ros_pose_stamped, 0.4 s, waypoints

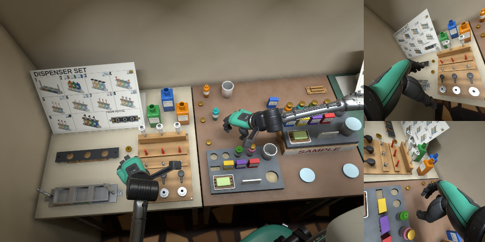R 533 -85 137, 0 -1 -100, 96 28 0, 42, tips 15 18 124, 23 76 126, 7 75 125, -10 40 66, -21 39 60. L 538 295 242, 1 1 -100, -100 0 -1, 96, tips 15 12 123, 21 -106 124, 4 -106 125, -13 -107 122, -28 -104 102. Base. Camera 216 294 1056, 45 -23 -87, -53 -84 -6
right_pose: {position: {x: 0.5335, y: -0.0854, z: 0.1368}, orientation: {x: 0.601, y: 0.799, z: -0.005, w: 0.004}}
right_gripper: {position: 0.0424}
right_thumb: {thumb_x: 0.0148, thumb_y: 0.0181, thumb_z: 0.1245}
right_index: {index_x: 0.0234, index_y: 0.0756, index_z: 0.1258}
right_middle: {middle_x: 0.0066, middle_y: 0.0755, middle_z: 0.1252}
right_ring: {ring_x: -0.0102, ring_y: 0.0401, ring_z: 0.0661}
right_little: {little_x: -0.0212, little_y: 0.0388, little_z: 0.0597}
left_pose: {position: {x: 0.5380, y: 0.2953, z: 0.2418}, orientation: {x: -0.707, y: 0.707, z: 0.000, w: 0.005}}
left_gripper: {position: 0.0960}
left_thumb: {thumb_x: 0.0151, thumb_y: 0.0120, thumb_z: 0.1231}
left_index: {index_x: 0.0211, index_y: -0.1057, index_z: 0.1242}
left_middle: {middle_x: 0.0040, middle_y: -0.1062, middle_z: 0.1253}
left_ring: {ring_x: -0.0125, ring_y: -0.1069, ring_z: 0.1215}
left_little: {little_x: -0.0281, little_y: -0.1044, little_z: 0.1022}
base: {forward: 0.0000, left: 0.0000, turn_left: 0.000}

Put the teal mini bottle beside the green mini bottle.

right_pose: {position: {x: 0.6555, y: -0.1034, z: 0.1414}, orientation: {x: 0.601, y: 0.799, z: -0.002, w: 0.000}}
right_gripper: {position: 0.0423}
right_thumb: {thumb_x: 0.0150, thumb_y: 0.0183, thumb_z: 0.1245}
right_middle: {middle_x: 0.0066, middle_y: 0.0757, middle_z: 0.1252}
right_ring: {ring_x: -0.0102, ring_y: 0.0400, ring_z: 0.0660}
right_little: {little_x: -0.0209, little_y: 0.0388, little_z: 0.0597}
left_pose: {position: {x: 0.5384, y: 0.2955, z: 0.2415}, orientation: {x: -0.707, y: 0.707, z: 0.000, w: 0.005}}
